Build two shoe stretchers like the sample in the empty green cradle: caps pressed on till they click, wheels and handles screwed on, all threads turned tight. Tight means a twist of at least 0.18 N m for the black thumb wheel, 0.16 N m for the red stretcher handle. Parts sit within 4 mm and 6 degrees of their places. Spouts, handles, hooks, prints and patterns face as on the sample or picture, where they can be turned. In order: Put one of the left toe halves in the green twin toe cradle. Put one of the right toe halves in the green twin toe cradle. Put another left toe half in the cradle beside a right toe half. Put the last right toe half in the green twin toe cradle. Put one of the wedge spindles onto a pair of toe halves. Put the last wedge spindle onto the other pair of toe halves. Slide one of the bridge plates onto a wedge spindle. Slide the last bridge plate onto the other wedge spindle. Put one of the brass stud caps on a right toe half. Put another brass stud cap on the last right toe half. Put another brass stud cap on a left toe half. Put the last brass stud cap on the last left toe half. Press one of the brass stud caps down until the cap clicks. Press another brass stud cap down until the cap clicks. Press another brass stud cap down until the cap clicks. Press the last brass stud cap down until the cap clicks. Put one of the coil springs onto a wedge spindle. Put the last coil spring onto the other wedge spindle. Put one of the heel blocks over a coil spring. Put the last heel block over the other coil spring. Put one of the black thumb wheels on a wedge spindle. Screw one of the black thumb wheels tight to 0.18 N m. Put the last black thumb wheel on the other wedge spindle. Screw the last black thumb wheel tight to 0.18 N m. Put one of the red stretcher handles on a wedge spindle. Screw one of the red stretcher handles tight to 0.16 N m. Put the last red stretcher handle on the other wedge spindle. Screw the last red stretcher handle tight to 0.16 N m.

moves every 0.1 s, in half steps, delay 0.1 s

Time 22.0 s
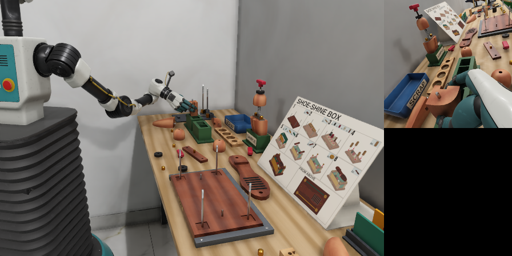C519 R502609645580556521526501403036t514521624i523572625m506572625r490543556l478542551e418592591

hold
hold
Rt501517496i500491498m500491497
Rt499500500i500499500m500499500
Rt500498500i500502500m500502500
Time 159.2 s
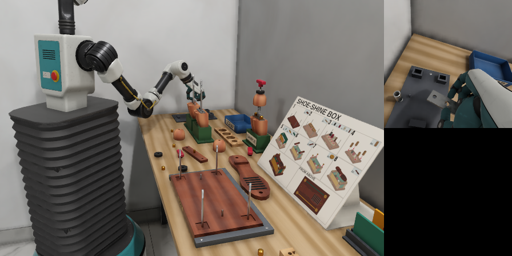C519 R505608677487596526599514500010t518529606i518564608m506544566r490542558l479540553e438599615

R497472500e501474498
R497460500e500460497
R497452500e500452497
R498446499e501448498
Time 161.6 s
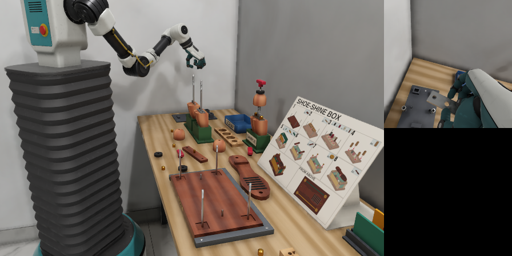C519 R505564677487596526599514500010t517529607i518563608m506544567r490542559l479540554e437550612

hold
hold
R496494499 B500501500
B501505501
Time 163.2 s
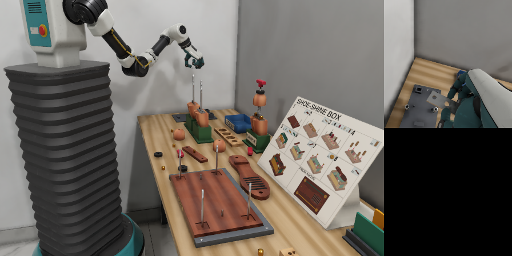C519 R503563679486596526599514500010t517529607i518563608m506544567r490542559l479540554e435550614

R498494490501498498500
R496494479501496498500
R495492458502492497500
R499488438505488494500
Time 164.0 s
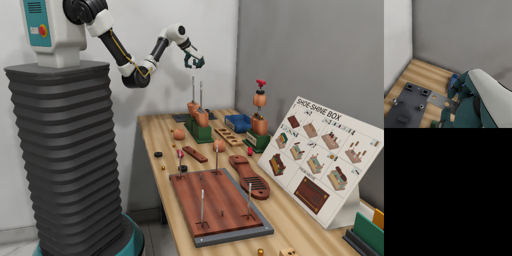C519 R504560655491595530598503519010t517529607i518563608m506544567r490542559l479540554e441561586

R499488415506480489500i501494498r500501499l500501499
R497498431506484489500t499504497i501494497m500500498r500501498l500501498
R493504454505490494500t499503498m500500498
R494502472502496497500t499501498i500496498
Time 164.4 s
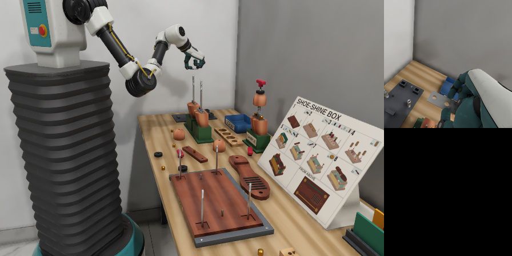C519 R504559640494594533595495531010t517529607i518564609m506544565r490543558l478541552e451557554

R495500491501498498500i501496498m500500501r500500501l500500501
R497498500r500499501
Rm500500502
hold
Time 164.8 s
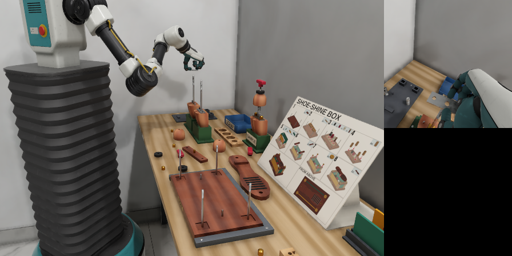C519 R503560638495594534595494532010t517529606i518564609m506544566r490542558l478541553e452555550

hold
hold
hold
R499498504
hold
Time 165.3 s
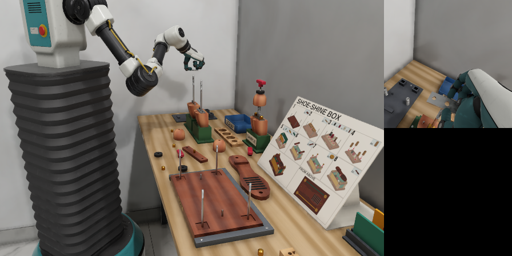C519 R504560638495594534595494531010t517529606i518564609m506544566r490542558l478541553e452555550

hold
hold
R497502500506502499500
R494508501511504499500
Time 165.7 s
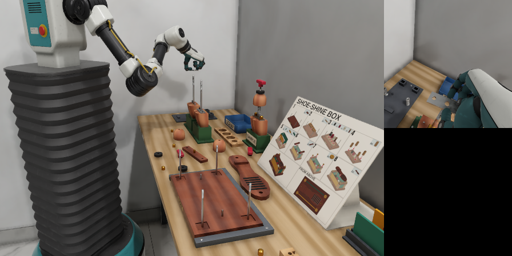C519 R504560639495594535595494531010t517529606i518564609m506544566r490542558l478541553e452555549

R493516499515506497500
R493522499515506497500
R494524501510504498500
R496526502t500501500r500500501l501499501
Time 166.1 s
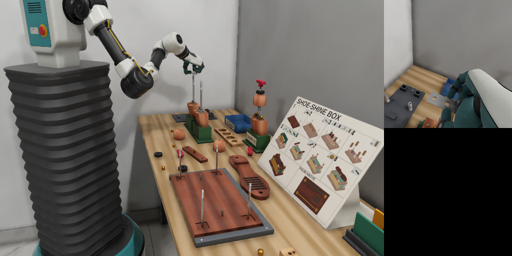C519 R503565639498590544596489527010t517529606i518564609m506544566r490542558l478541553e448556544

R499534502
R499546502500500500500
R499558502
R499568502
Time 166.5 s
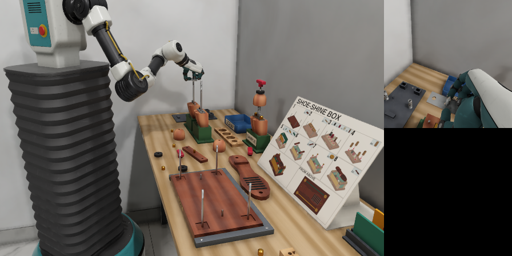C519 R503575639498590544596489527010t517528607i518563608m506544566r490542559l479540554e441560544

R499570502
R499570502
R499566502
R499558502
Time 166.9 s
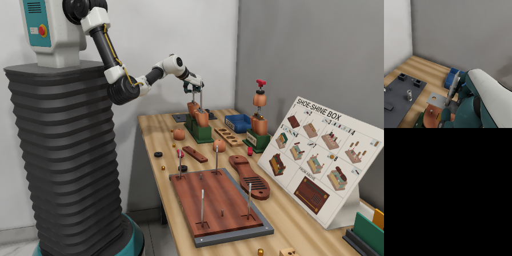C519 R503590639498590544596489527010t517528607i518563608m506544566r490542559l479540554e434564546

R499542502t501502498
R499524502
R499508502
hold
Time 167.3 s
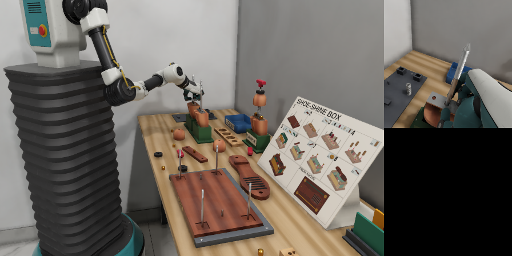C519 R503597639498590544596489527010t518529606i518563608m506544566r490542559l479540554e431565547

hold
R499502502503496502500
R500506500506492505500
R501512498506492505500
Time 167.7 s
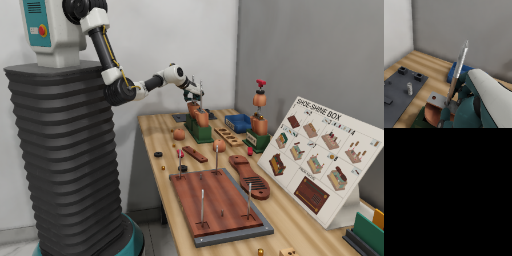C519 R503598639495589546595490529010t518529606i518563608m506544566r490542559l479540554e432564546

R501516498505494504500
R499516502503496502500
R498514503
R496508502
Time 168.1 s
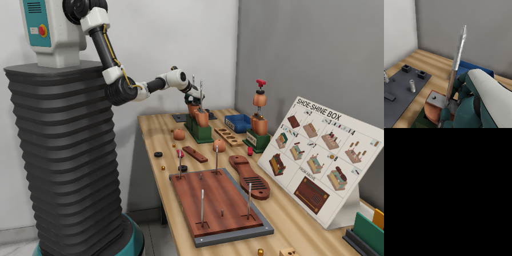C519 R503602639492587548594491532010t518529606i518563608m506544566r490542559l479540554e433564545

hold
hold
hold
hold
hold
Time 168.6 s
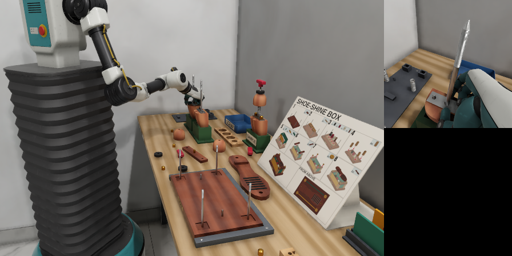C519 R503602639492587548594491532010t518529606i518564608m506544566r490542559l479540554e433564545

R499500502
hold
Ri500495498
Rt499502499r499500499
Rt499503499i501494497m500500499l500501499
Rt499502499i501495498
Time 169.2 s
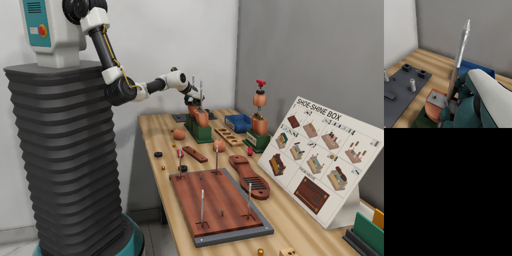C519 R503602639492587548594491532010t518529606i518564608m506544566r490542559l479540554e433564545

Rt500501499i501498499r501500500l501500500
Rt500499500i500501500m500500501r501500501l500499501
Rt499496500i499503500m500500501
Rt499494500i499506500
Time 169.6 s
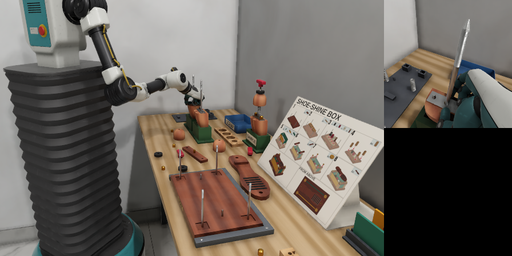C519 R503602639492587548594491532011t519528606i518565608m506544566r491542559l478540554e433564545

Rt498492502i499507500m500499504r500500502l500500502
Rt498492501m500499505r500498503l501499504
Ri500502499m500500505r500498503l501499504
Rt498495500m500500504r499499503
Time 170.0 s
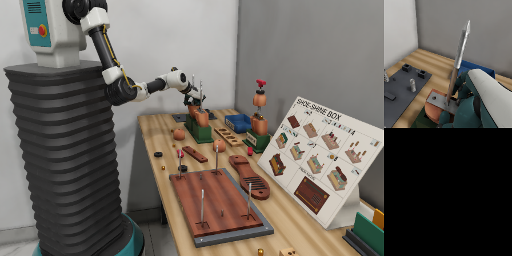C519 R503602639492587548594491532021t518521606i517571608m506544571r491540562l479539558e433564545

R500494500t497496501l500500502
R498484499m500500502r500500502
R501468496t498499501r500500502
R504456488t501504500
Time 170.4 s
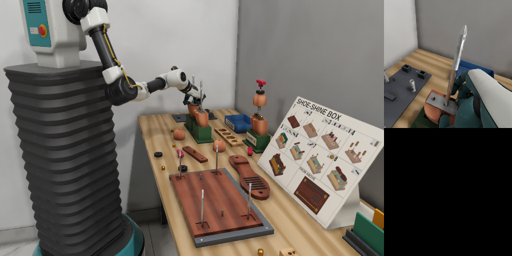C519 R503599638492587548594492532024t515518607i517571607m506544574r490540565l479539559e434563543

R509456476
R510464472
R507476475t501502500
R504484485
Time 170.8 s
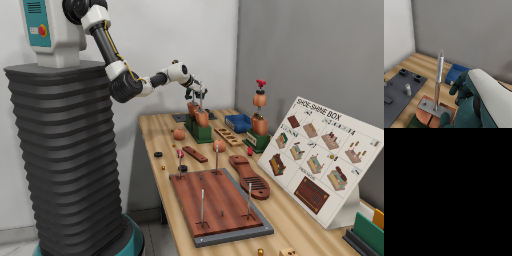C519 R506592633492587548594491532020t516522607i517571607m506544574r490540566l479539560e441556534

R501492496
hold
hold
Rt500499501i500501502m500500501
